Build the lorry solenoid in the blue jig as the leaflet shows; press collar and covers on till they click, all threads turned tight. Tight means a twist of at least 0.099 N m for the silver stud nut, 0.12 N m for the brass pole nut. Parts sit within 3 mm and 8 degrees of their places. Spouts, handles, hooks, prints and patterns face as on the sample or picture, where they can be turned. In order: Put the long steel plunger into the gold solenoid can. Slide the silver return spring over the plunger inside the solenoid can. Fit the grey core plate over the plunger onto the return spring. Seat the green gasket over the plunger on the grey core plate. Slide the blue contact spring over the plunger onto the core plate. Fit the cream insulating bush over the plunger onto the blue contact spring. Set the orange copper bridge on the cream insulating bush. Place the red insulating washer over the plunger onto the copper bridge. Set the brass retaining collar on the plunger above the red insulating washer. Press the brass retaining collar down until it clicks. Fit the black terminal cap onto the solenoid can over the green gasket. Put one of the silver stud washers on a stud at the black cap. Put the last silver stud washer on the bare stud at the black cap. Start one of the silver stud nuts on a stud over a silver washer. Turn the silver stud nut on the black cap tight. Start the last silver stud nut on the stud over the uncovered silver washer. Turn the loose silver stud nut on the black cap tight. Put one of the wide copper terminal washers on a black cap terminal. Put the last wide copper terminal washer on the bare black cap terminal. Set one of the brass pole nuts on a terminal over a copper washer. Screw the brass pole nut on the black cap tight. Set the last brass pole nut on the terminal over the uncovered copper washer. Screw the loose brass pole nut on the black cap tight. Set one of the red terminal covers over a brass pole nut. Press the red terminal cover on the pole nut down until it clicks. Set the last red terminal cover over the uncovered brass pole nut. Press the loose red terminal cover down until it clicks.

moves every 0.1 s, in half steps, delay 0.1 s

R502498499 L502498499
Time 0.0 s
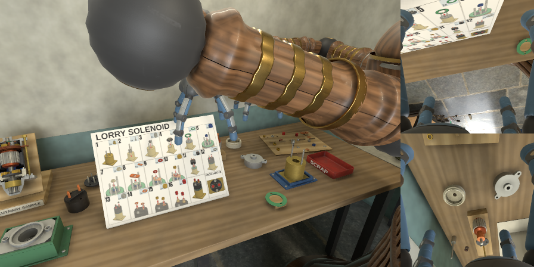C525 R562592495500600500438500421195t500390679i609500679m500609679r391500679e654532543 L500573408500600500561500579195t500610679i610500679m500390679r390500679e489502305

R489496496500498500500t500506500i494500500m500494500r506500500
R469494495500496500500t500512500i489500500m500489500r511500500
R445490492500496500500t500511500i489500500m500489500r511500500
R427486489500494500500t500509500i489500500m500489500r511500500 L502500499
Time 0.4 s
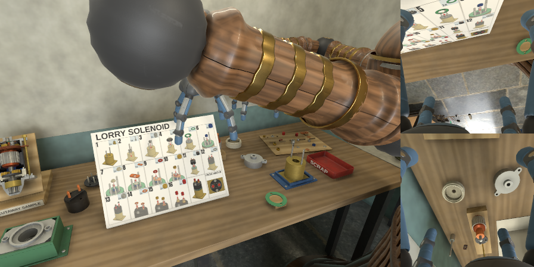C525 R555591494500600500440500420179t500401679i599500679m500599679r401500679e647531543 L500573408500600500561500579195t500610679i610500679m500390679r390500679e489502305

R410482485501492502500t500506500i489500500m500489500r511500500
R398478483501490502500t500505500i489500500m500489500r511500500
R391476481500490503500t500505500i489500500m500489500r511500500
R388476480500490503500t500507500i489500500m500489500r511500500e395496461
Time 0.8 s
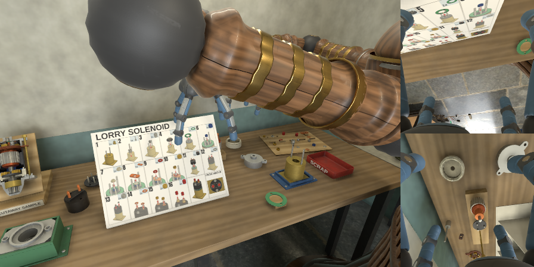C525 R533587491501600499446500416159t500408679i587500679m500587679r413500679e626528537 L500573408500600500561500579195t500610679i610500679m500390679r390500679e489502305

R389476482501490502500t500508500i489500500m500489500r511500500
R389476482501490502500t500508500i489500500m500489500r511500500
R388476480501490504500t500508500i489500500m500489500r511500500
R388476480501490504500t500509500i489500500m500489500r511500500
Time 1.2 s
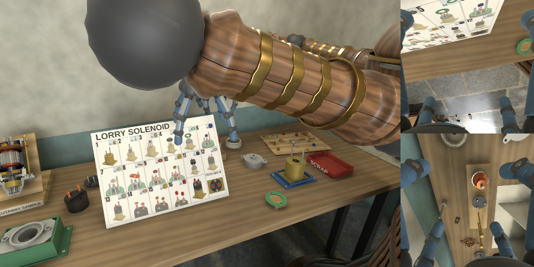C525 R508582487501600499453500412136t500418679i574500679m500573679r426500679e604526526 L500573408500600500561500579195t500610679i610500679m500390679r390500679e489502305

R399478484503490503500t500509500i488500500m500488500r512500500
R412480486503492503500t500509500i488500500m500488500r512500500
R430484489501494504500t500509500i488500500m500488500r512500500
R449488493501496504500t500511500i487500500m500487500r513500500
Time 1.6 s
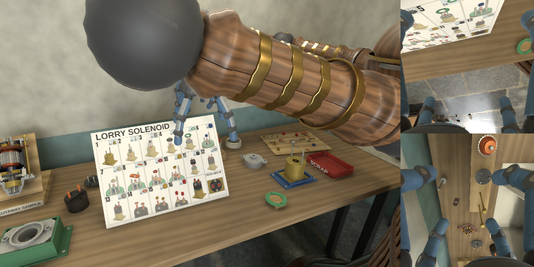C525 R488578484501600499458500409111t500429679i560500679m500560679r440500679e587523512 L500573408500600500561500579195t500610679i610500679m500390679r390500679e489502305

R472492498t500512500i487500500m500487500r513500500
R492494499500498503500t500512500i487500500m500487500r513500500
R501498502t500513500i487500500m500487500r513500500
R504498502501500502500t500513499i487500499m500487499r513500499
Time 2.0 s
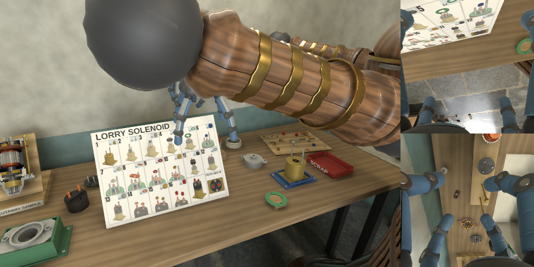C525 R484577483500600499460499408081t500444679i545500679m500545679r455500679e584523509 L500573408500600500561500579195t500610679i610500679m500390679r390500679e489502305

Rt500513499i487500499m500487499r513500499
Rt500513500i487500500m500487500r513500500
Rt500512500i488500500m500488500r512500500
Rt500511500i494500500m500495500r505500500
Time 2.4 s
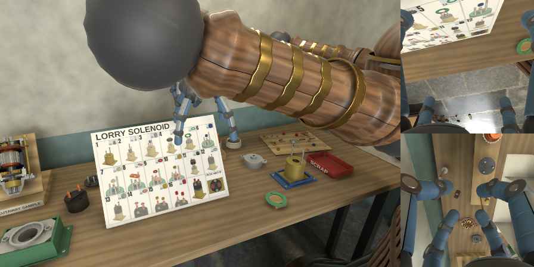C525 R484577483500600500460500408050t500461679i530500679m500530679r470500679e584522509 L500573408500600500561500579195t500610679i610500679m500390679r390500679e489502305

Rt500512500i494500500m500494500r506500500
Rt500512500m500496500r504500500
Rt500502498i493500497m500493497r507500497
Rt500511493i479500489m500479489r521500489
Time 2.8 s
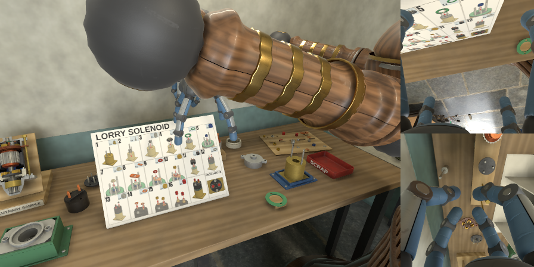C525 R484577483500600500460500408031t500473679i524500679m500524679r476500679e584522509 L500573408500600500561500579195t500610679i610500679m500390679r390500679e489502305

R503502500t500504500i497500500m500497500r503500500
R501508502501500502500t500502503
R498514504504500502500t500494503i507500504m500507504r493500504
R497522508508500503500t500502499i495500498m500494498r505500498
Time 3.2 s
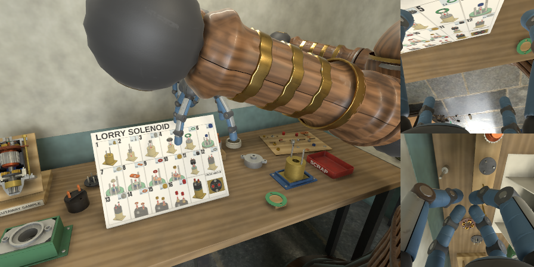C525 R483579484499600501460501409024t500476679i519500678m500519678r481500678e584523510 L500573408500600500561500579195t500610679i610500679m500390679r390500679e489502305

R497528508510500505500t500504500i501500501m500501501r499500501
R496534511511500504500t500505499i496500498m500496498r504500498
R495538512512500505500t500508497i490500495m500490495r510500495
R492544515514500507500t500500501i503500502m500504502r497500502
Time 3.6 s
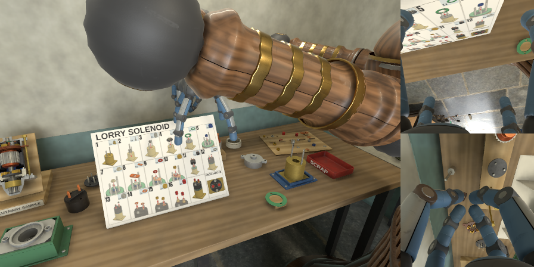C525 R482587487496599510460507409014t500481677i515500676m500514676r485500676e584525510 L500573408500600500561500579195t500610679i610500679m500390679r390500679e489502305

R490548519517500507500i506500503r494500503
R489552520517500507500m500508504
R489550520517500507500e490528495
R490546522517500507500
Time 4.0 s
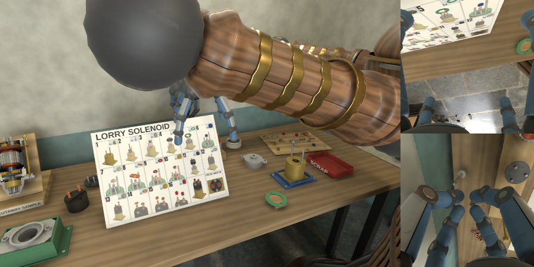C525 R478598491492597522459517410021t500479679i520500679m500520679r480500679e583529510 L500573408500600500561500579195t500610679i610500679m500390679r390500679e489502305

R490542525512500505500
R491534523505500503500
R493526522
R494518521
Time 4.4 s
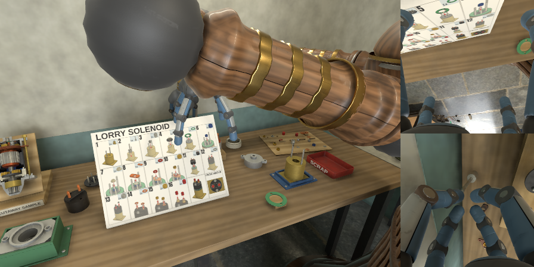C525 R475606497490596527459521411021t500479679i520500679m500520679r480500679e583533509 L500573408500600500561500579195t500610679i610500679m500390679r390500679e489502305

R496512520
R496508514
R498504510
R501502504501500502500
